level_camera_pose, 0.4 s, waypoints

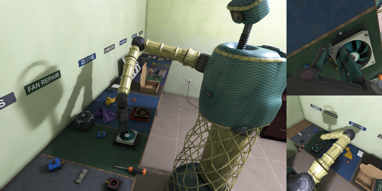R -101 792 933, 4 100 -7, 52 -8 -85, 28. Base. Camera 858, 3 48 88, 100 -6 0
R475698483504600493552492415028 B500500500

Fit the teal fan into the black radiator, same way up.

R475698483504600493551492414042
